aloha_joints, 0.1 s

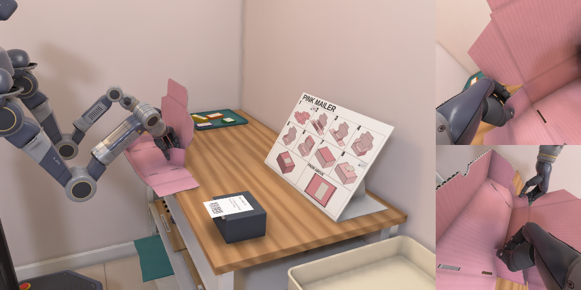R joints -10 36 2 90 27 -91 -74, 565 -56 894, 43 -7 -90, 15 99 0, 0, tips 29 34 122, 20 43 123, 5 37 120, -12 47 122, -22 48 108. L joints 9 26 -9 105 10 -79 9, 567 171 912, 24 -18 -96, -97 -4 -23, 8, tips 13 -36 123, 22 -54 123, 4 -63 126, -12 -63 122, -27 -65 109. Torso joints 530. Base. Camera 300 -1234 1419, 33 86 -38, 93 -36 0
[0.153, 0.448, -0.160, 1.836, 0.168, -1.380, 0.160, 0.08, 0.013, -0.036, 0.123, 0.022, -0.054, 0.123, 0.004, -0.063, 0.126, -0.012, -0.063, 0.122, -0.027, -0.065, 0.109, -0.167, 0.630, 0.042, 1.566, 0.476, -1.586, -1.285, 0.00, 0.029, 0.034, 0.122, 0.020, 0.043, 0.123, 0.005, 0.037, 0.120, -0.012, 0.047, 0.122, -0.022, 0.048, 0.108, 0.530, 0.000, 0.000, 0.000]

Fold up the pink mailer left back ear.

[0.166, 0.435, -0.150, 1.823, 0.194, -1.348, 0.141, 0.00, 0.016, -0.042, 0.122, 0.021, -0.049, 0.121, 0.004, -0.063, 0.125, -0.012, -0.064, 0.122, -0.027, -0.065, 0.109, -0.166, 0.627, 0.045, 1.564, 0.479, -1.580, -1.284, 0.00, 0.021, 0.069, 0.104, 0.017, 0.020, 0.108, 0.005, 0.035, 0.119, -0.012, 0.047, 0.122, -0.022, 0.048, 0.108, 0.530, 0.000, 0.000, -0.001]
